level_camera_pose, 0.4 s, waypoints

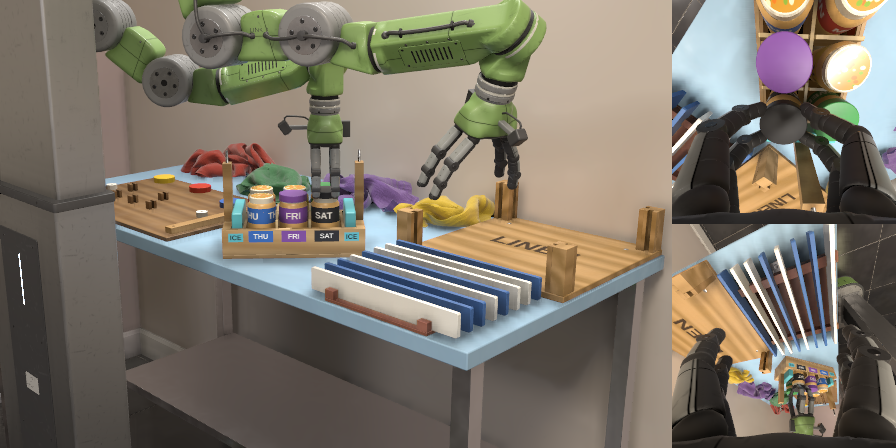R 210 311 1347, -16 94 31, -89 0 -46, 126, tips 18 -74 147, 18 74 147, -18 74 147, -18 -74 147. L -22 401 1674, 0 100 0, -4 0 100, 35, tips 19 24 146, 18 -26 146, -18 -27 146, -18 26 146. Base. Camera 532, 0 27 96, 100 0 0
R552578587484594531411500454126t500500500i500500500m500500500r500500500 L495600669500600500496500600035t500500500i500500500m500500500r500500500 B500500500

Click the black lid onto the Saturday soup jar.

L494605669500600500496500600020t498468485i503546474m503546475r503455475
